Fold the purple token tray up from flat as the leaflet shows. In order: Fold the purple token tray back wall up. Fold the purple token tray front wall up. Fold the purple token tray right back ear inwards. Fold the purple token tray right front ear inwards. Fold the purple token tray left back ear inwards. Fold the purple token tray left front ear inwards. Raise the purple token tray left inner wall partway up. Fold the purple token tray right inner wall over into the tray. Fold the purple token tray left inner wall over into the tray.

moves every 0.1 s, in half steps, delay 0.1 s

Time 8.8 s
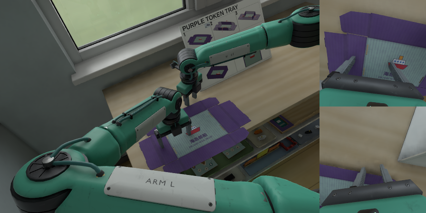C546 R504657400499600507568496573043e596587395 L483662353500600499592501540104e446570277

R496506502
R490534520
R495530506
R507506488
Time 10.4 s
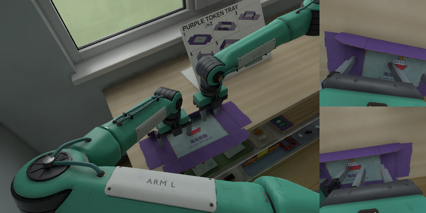C546 R520651368500600500592500539044e606584401 L483662353499600499592501539104e446570277

R542500397498528496500
R543506395495528496500
R543514395495528496500
R541520401497528498500
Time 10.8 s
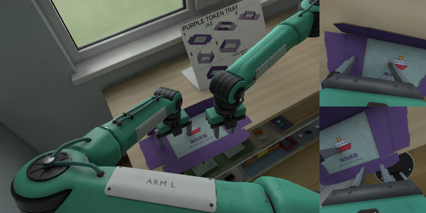C546 R528651346502600498598498520044e603583400 L483662353499600499592501539104e446570277

R532532419498526496500
R524540441497526498500
R513542472498518499500
R501534498
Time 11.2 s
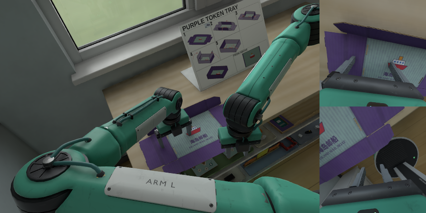C546 R534660331503600497600497500044e598589396 L483662353499600499592501539104e446570277

R497520508
hold
R502500501
hold
hold
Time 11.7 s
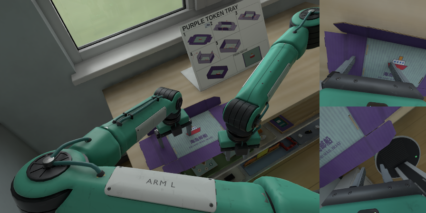C546 R534662332503600497600497500044e598591396 L483662353499600499592501539104e446570277

hold
hold
R502500501
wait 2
R500500500
hold
R498502503509502504500
R491506508526504512500
R486506515534504515500
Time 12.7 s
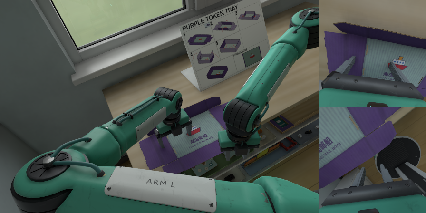C546 R534663332501600501600499499044e596589395 L483662353499600499592501539104e446570277

R487504520530504513500
R493496522520502507500
R496488515508500503500
R495476516494500498500
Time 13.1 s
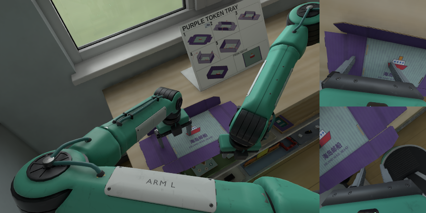C546 R531663335494598519600506497044e593585392 L483662353499600500592501539105e446570277

R493464520482500494500
R489454529474496491500
R485450544470488490500
R480460560478478493500
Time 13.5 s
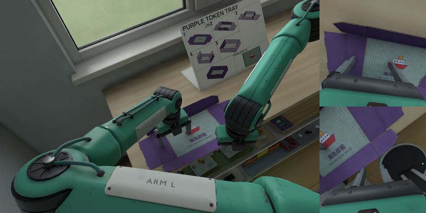C546 R530656339499600506600501500043e600584397 L483662354499600500591501541105e446571277

R476478579493472500500
R476500589503468502500
R478508586503468502500
R483500580503474500500
